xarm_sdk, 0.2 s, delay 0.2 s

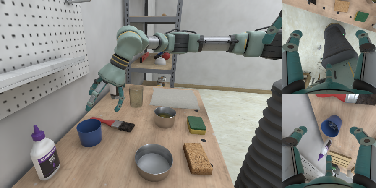R 666 -485 164, 45 -16 -88, -11 96 -24, 122, tips 0 -71 148, 59 34 148, -59 34 148. L 380 -55 395, 0 0 -100, 0 -100 0, 142, tips 0 82 147, 71 -41 147, -71 -41 147. Camera 808 2 415, -50 -76 -41, -84 55 1
right.set_servo_cartesian([665.5, -485.2, 163.6, -164.9, 24.4, -167.1])
right.set_gripper_position(729)
right.move_thumb(0.0, -70.8, 148.0)
right.move_index(59.0, 33.8, 148.3)
right.move_middle(-59.0, 33.8, 148.4)
left.set_servo_cartesian([380.2, -55.4, 394.5, -180.0, 0.2, 0.1])
left.set_gripper_position(850)
left.move_thumb(0.0, 82.0, 146.6)
left.move_index(71.1, -41.1, 146.5)
left.move_middle(-71.1, -41.0, 146.5)

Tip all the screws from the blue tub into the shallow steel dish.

right.set_servo_cartesian([690.1, -496.3, 127.2, -164.3, 24.6, -166.5])
right.set_gripper_position(781)
right.move_thumb(0.0, -72.8, 146.6)
right.move_index(63.9, 36.4, 146.2)
right.move_middle(-63.9, 36.4, 146.2)
left.set_servo_cartesian([379.5, -55.3, 394.8, -180.0, 0.1, 0.1])
